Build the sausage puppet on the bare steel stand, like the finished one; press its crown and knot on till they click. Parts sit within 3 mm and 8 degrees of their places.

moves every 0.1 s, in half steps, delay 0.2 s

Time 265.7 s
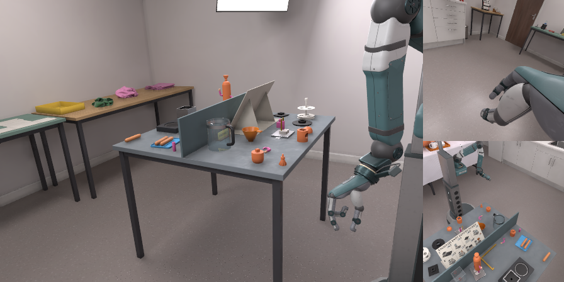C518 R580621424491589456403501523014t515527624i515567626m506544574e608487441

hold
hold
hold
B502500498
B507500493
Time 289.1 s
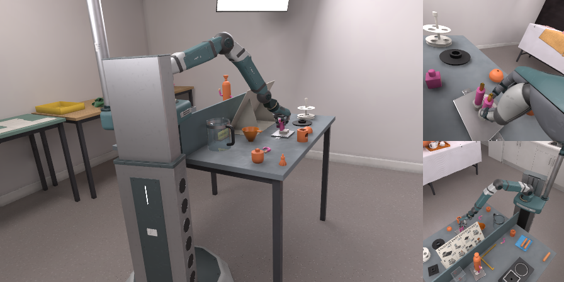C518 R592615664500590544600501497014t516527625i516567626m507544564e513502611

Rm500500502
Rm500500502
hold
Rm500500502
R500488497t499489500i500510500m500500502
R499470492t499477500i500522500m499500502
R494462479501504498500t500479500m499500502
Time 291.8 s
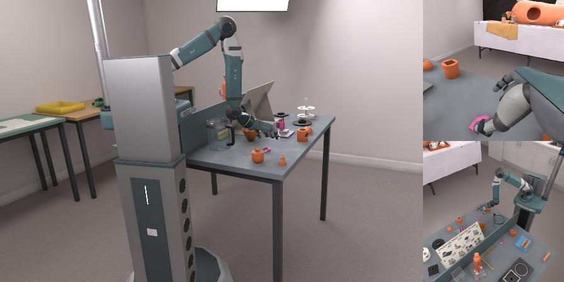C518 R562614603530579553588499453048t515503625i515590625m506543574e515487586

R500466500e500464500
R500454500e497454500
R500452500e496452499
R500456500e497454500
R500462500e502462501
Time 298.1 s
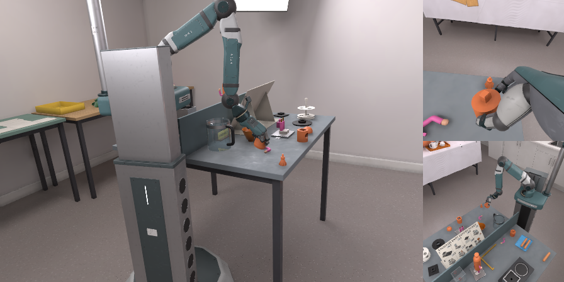C518 R549606572518585549561530426032t517513625i514576625m507545563e514469566

R533466499503488561500t501540488m500501499
R535468499504486562500
R533472499506486561500
R530474499507488556500
R523478501506492545500
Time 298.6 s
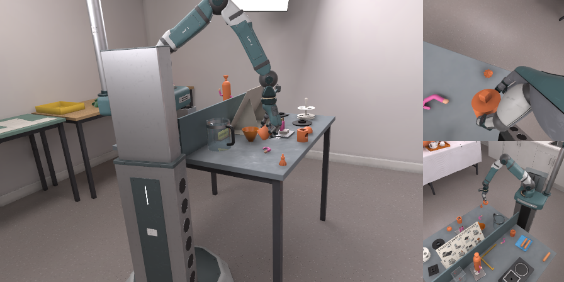C518 R556596572463578550542562434033t516513624i514576625m506545562e509463567

R514486502504494532500t501540488
R506494500503496518500
hold
hold
hold
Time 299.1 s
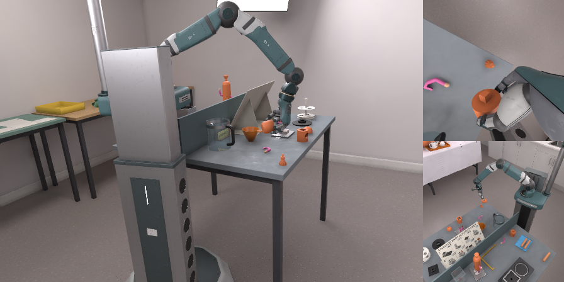C518 R559592572438561550524575438033t515513624i514576625m506546562e518475567

hold
hold
R507498522499496489500
R516498551497490479500t501540488
R524496576498488469500
R530496593499486462500
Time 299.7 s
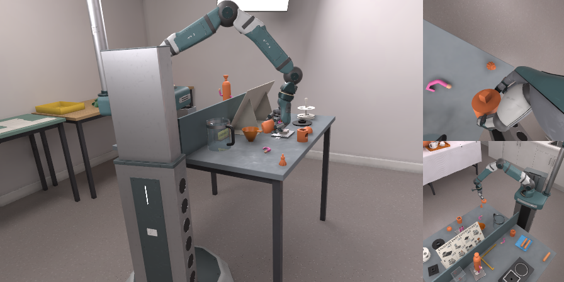C518 R561592575441565548530573439033t515513624i514576625m506546562e517474568

R532494597501484459500
R532496597503484457500
R534496598506486457500
R532496600508488457500
R532498600510490458500
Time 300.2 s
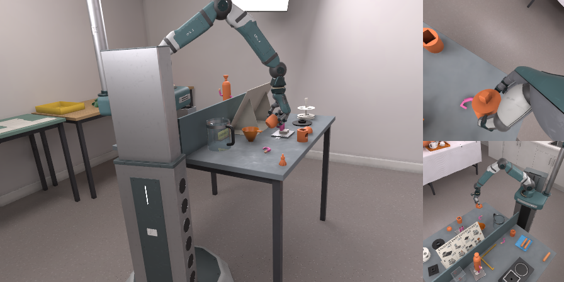C518 R570592601461582542562557446033t513513624i514576625m506546562e512467581

R532498600513490458500
R532500600514490459500
R531500601516490461500
R532500600519492460500
R532502600521492460500
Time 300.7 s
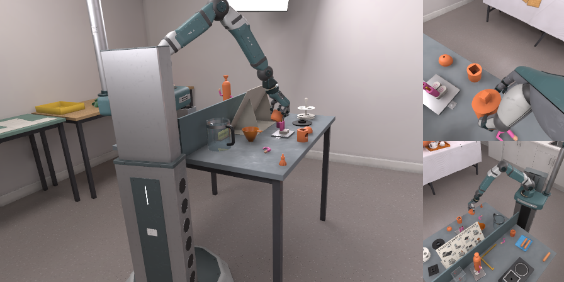C518 R580591628490587549585533459033t513513624i514576625m506546562e509466593

R532504600521492460500
R534504598523492462500
R533506596523492464500
R531514589523494467500
R521528558517496478500
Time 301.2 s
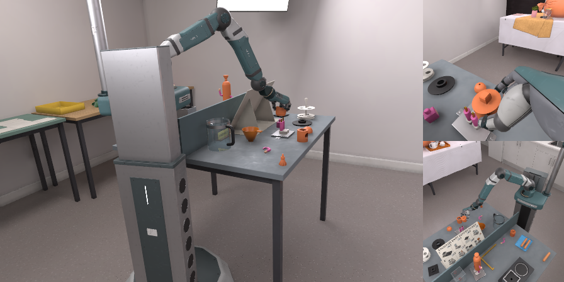C518 R590591656514575565595507471033t513513624i514576625m506546562e511476605

R509536526509498489500t505540489
R503524505
hold
hold
hold
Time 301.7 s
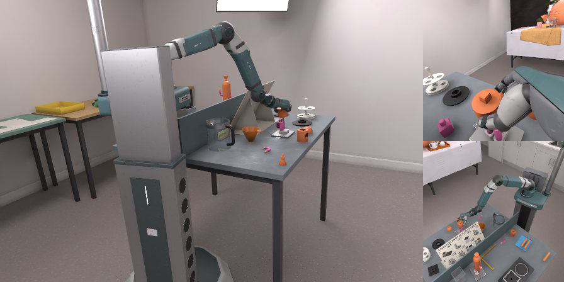C518 R594597667522565572596497474033t513513624i514576625m506546562e514491612

R499504502505502504500
R500508503508504507500
R500510503505504504500
R500510500
R498508499
R498510499
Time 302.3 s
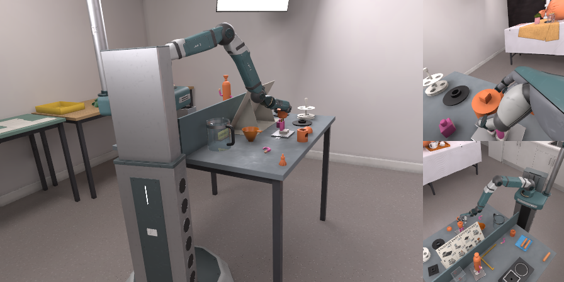C518 R594599667522564574596501471033t513513624i514576625m506546562e515492612

R500516500499500502500
R503518500497500503500
R501514498495498503500
R500510500495498503500
R500506500496498502500t505540489
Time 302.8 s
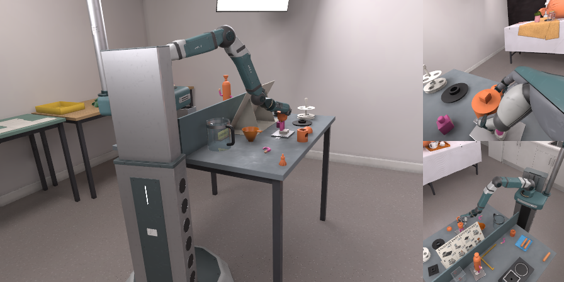C518 R594602667521564574596502471033t514513624i514576625m506546562e515495613

hold
hold
hold
Rt502521497i503480496
Rt499500500i500499500
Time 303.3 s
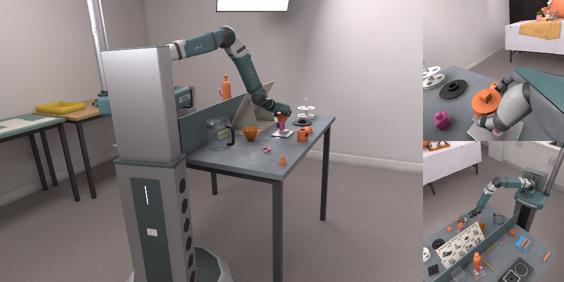C518 R594604667519567572596502473033t515513624i514576625m506546562e516495613

Rt500498500i500502500
Rt500497500i499504500
Rt501492499i500510500m500499503
Rt500493499i500510500m500498507
Rt500498500i501505500m500498507
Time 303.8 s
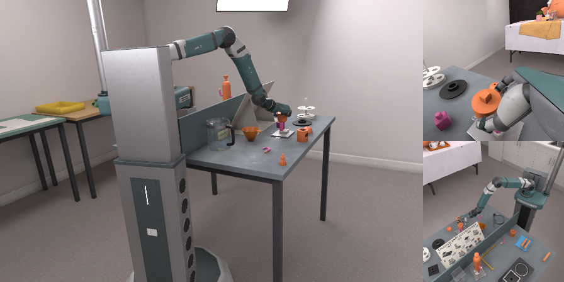C518 R594604667519567572596502473039t515509624i514580625m506545562e516495613

Rt500502500i501500500m500499507
Rm500500505
Rt500502500
Rt500502500m500500502
hold
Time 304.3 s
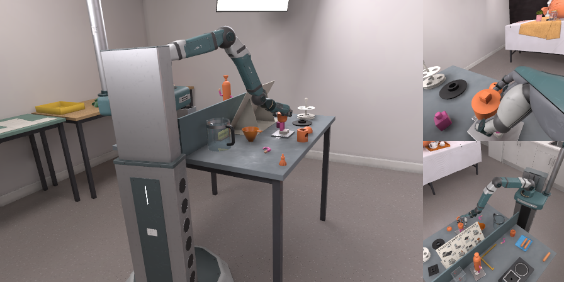C518 R594604667519567572596502473044t515506624i515586625m506543573e516495613

Rm500500501
hold
Rm499501501
R501496498t500496500i500504500
R499480492500502500500m500501501
R493460486499500502500i500503500
R485442492493496502500
R479430506485490502500m500499500
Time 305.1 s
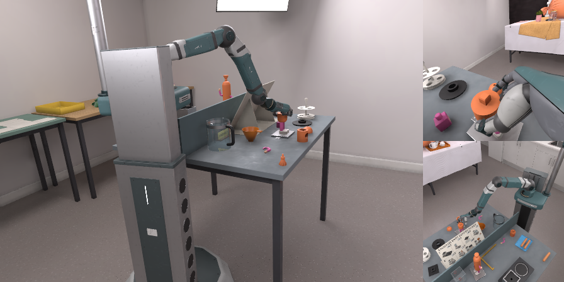C518 R594602666519567572596502472047t515505624i515589625m506544575e515493612

R469418523475480505500
R463408537468472504500
R459404541466468505500
R460404542466468505500
R460406542469466505500
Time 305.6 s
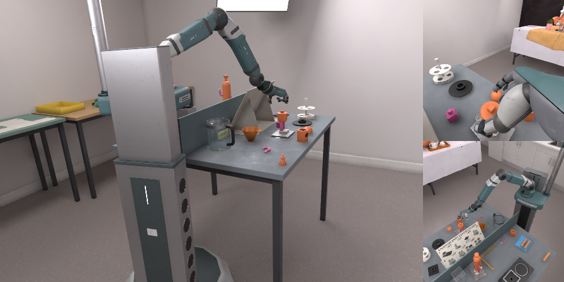C518 R587582669509579561599500485048t515504624i515590625m506543575e507473610

R458406545469464505500
R453410544466460505500
R447418539465458507500
R440436530464454508500
R433456522464450508500
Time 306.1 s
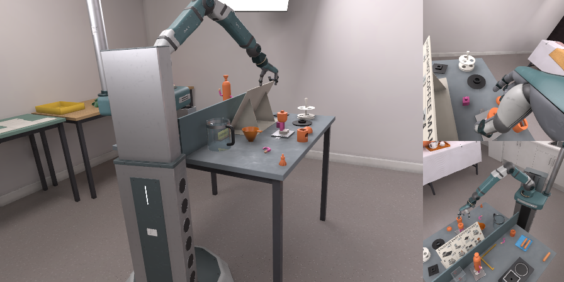C518 R575557679489594533598505518048t515504624i515590625m506543575e494458610

R427476516464448508500
R426490509465448509500
R425500504468448509500
R424504502470446511500
R424504502471446512500
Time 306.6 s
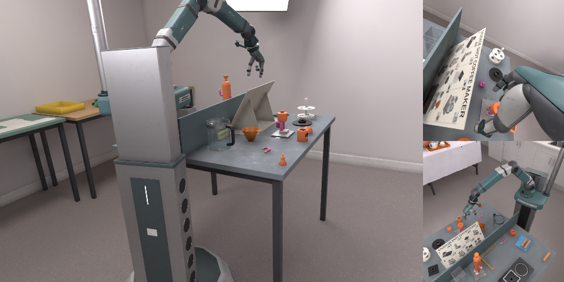C518 R556546682477597491579524556048t515504624i515590625m506543575e487455612

R425504501471444512500
R425504501473444513500
R425504501474444515500
R426506499476444516500
R426506499478444516500
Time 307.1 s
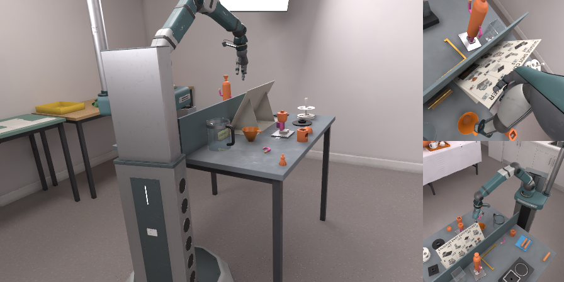C518 R535546680483587455539548578048t515504624i515590625m506543575e482455617

R426504496480444517500
R427504495479444518500
R429504496480444520500
R429504496480444520500
R429502493482444521500
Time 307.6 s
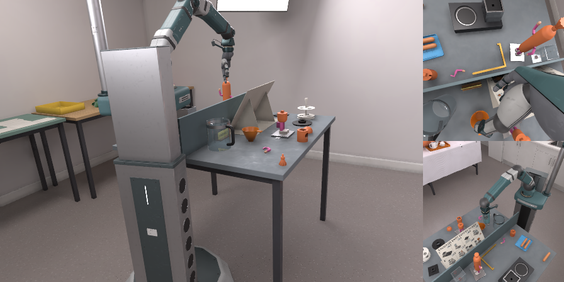C518 R516546679502574433487567573048t515504624i515590625m506543575e477457623

R430502492482444521500
R433502492482446524500
R433502492482446524500
R433506489483446525500
R432514486482446527500
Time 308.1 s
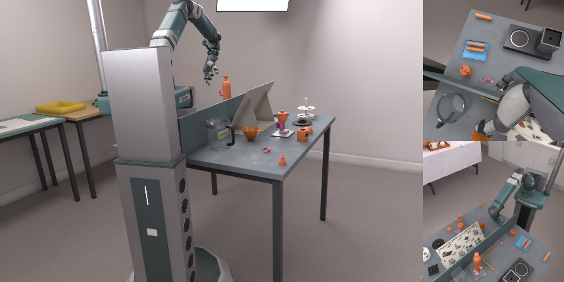C518 R496547677527565429441569541048t515504624i515590625m506543575e469459630

R436530479481448528500
R441548473481450528500
R450568467482458527500
R458584460485464524500
R464590456487468524500
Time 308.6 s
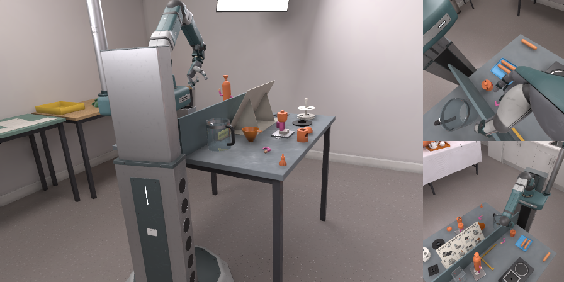C518 R478553673545563437416553492048t515504624i515590625m506543575e460462636

R469590457489472522500
R470592458487472521500
R467592458486472522500
R467592458487472524500
R467590458487472524500
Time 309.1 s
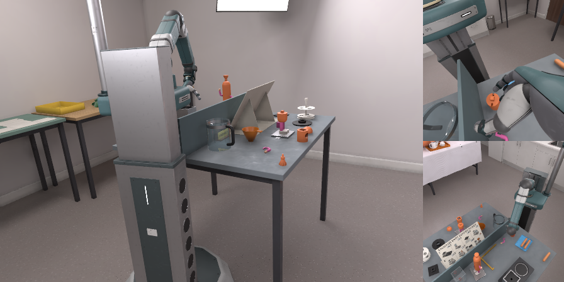C518 R467578661550565443414531459048t515504624i515590625m506543575e456473645

R469590460486474522500
R469586462487476521500
R477566469490480518500
R486544480494486513500
R495522490
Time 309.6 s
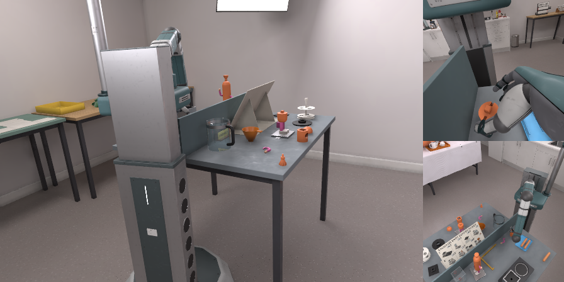C518 R458603650550568447424506436048t515504624i515590625m506543575e449491654

R500506497
hold
hold
R505516494500502500500
R509532489500504500500
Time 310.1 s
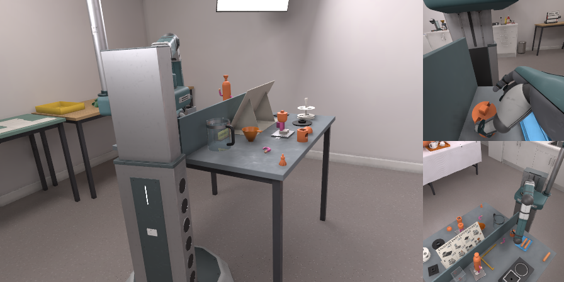C518 R456609648550569448428500431048t515504624i515590625m506543575e447497655

R509534489500504500500
R508532491
R508528491500504500500
R509522492
R504514495
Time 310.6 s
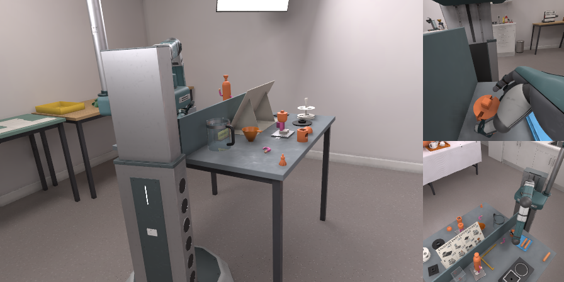C518 R458617645548569446426500433048t515504624i515590625m506543575e449502656

hold
R500500500
hold
Rt500506500i500495500
hold
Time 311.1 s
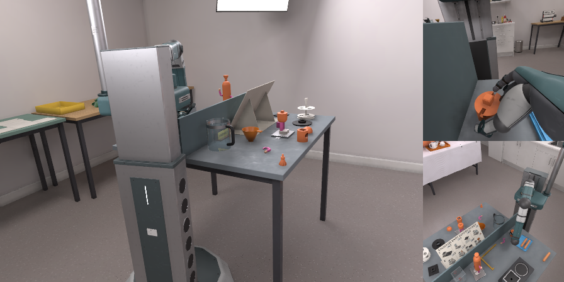C518 R459619644547569446425499434048t515504624i515590625m506543575e451505657

Rt500506500i500495500
Rt500505500i500495500
Rt500505500i500495500
Ri500495500
Rt500504500i500495500
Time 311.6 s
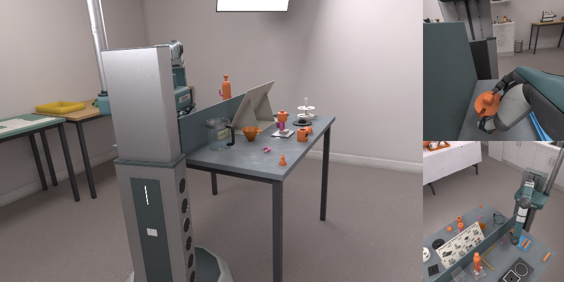C518 R459619644547569446425499434037t515511624i515583625m506543575e451505657

Ri500495500m500500499
Rt501514499i501486498m500500497
Rt502524496i502477495
Rt502526495i503475495m500500497
Rt502528494i503474494m500500497
Ri503473494m500500497
Rm500500497
Rm500500497
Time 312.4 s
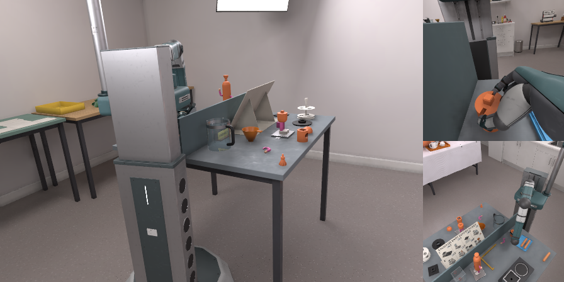C518 R459619644547569446425500434032t515514624i516579625m506543571e451505657

R500496500
R500478500m500500497
R500456500
R502436501503502497500m500500497
R502424504504504493500
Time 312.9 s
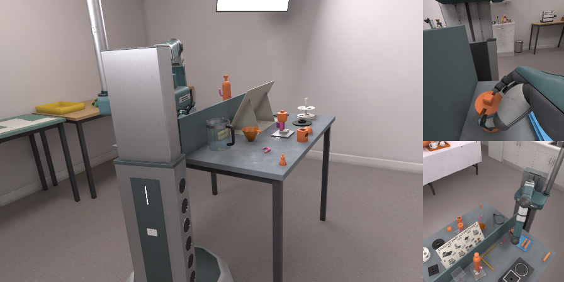C518 R459616645548569446425500434031t515515624i516579625m506543566e451503657

R503410508506508490500
R502400513508510485500t503527494m500501499
R502396513509512484500
R502398513510514482500
R507398514510516482500
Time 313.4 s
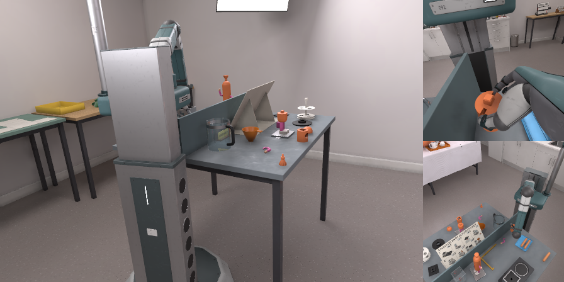C518 R459592647550568447421511439032t515515624i516579625m506544563e450482650

R514400512510520482500
R535412509511532478500
R557430507514544475500
R575458502514550475500
R585482497514554475500
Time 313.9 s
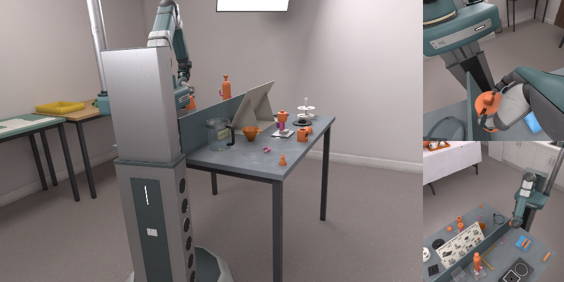C518 R465566650551565443414533461032t515515624i516579625m506544563e452460636

R589494495511554475500
R592498495510554477500
R595500495510556477500
R595500495510556474500
R595500495508554475500
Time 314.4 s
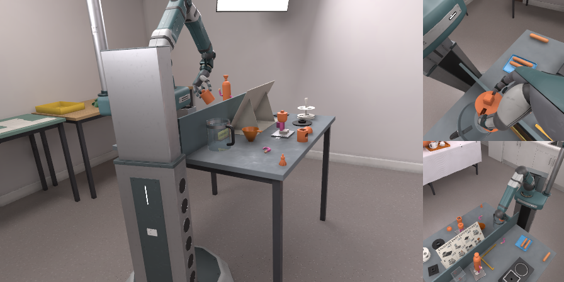C518 R490562648531563429417554511032t515515624i516579625m506544563e468455626

R595500495508554475500
R599500496508554475500
R600500495507554477500
R602500493507556477500
R603500494508554475500
